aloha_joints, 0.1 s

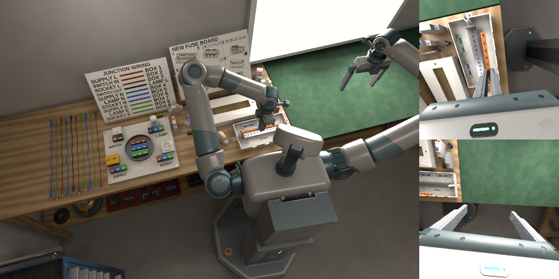R joints -4 121 26 112 -54 96 -148, 417 -452 350, 0 0 -100, 0 -100 0, 128. L joints 118 9 -104 125 -71 68 22, 387 -35 148, 0 0 -100, -100 -7 0, 9. Torso joints 617. Base. Camera -299 294 1408, 47 -4 -88, -15 -99 -3
[2.055, 0.163, -1.812, 2.176, -1.246, 1.187, 0.390, 0.07, -0.069, 2.106, 0.446, 1.952, -0.941, 1.668, -2.587, 1.00, 0.617, 0.000, 0.000, 0.000]

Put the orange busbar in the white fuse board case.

[2.056, 0.165, -1.812, 2.179, -1.247, 1.186, 0.391, 0.00, -0.068, 2.108, 0.447, 1.954, -0.940, 1.667, -2.584, 1.00, 0.617, 0.010, -0.026, 0.023]
